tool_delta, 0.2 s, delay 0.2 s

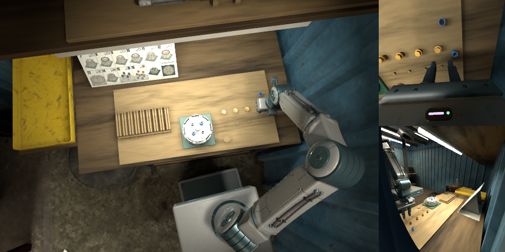R 334 1054 275, 0 100 0, 100 0 6, 27. Base. Camera 1128, 0 98 19, 100 0 0

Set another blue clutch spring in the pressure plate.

R510538507500500491500 B500500500
